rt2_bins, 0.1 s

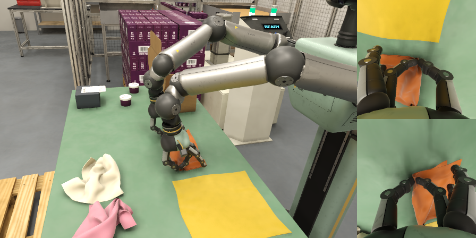R 620 -203 22, -19 1 -98, -98 2 19, 0, tips 0 -12 145, 23 78 145, 0 4 146, -23 78 145. L 620 26 24, -20 1 -98, 98 0 -20, 0, tips 0 11 143, 23 -78 145, 0 -5 142, -23 -78 145. Base. Camera 836 689 587, -26 -84 -48, -96 27 4

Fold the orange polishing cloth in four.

0 126 128 134 127 126 128 255 128 128 128 128 128 128 128 128 128 128 128 128 127 128 133 128 126 128 255 128 128 128 128 128 128 128 128 128 128 128 128 128 128 128
